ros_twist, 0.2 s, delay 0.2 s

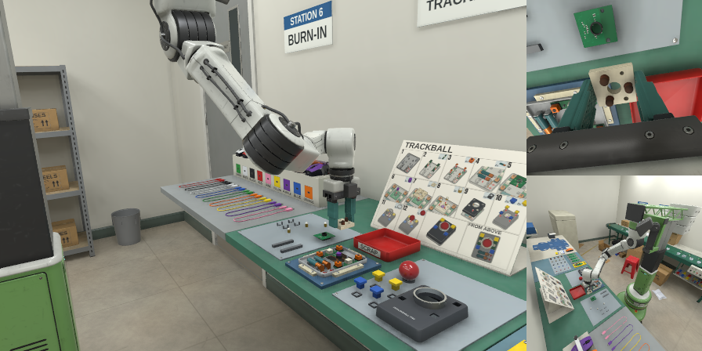R 690 -128 71, -1 0 -100, 100 1 -1, 50. Base. Camera 15 -918 440, 47 86 -22, 87 -49 -5

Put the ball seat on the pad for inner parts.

twist: {linear: {x: 0.102, y: 0.111, z: -0.086}, angular: {x: 0.00, y: 0.00, z: 0.00}}
gripper: {position: 0.044}
cmd_vel: {linear: {x: 0.000, y: 0.000}, angular: {z: 0.00}}
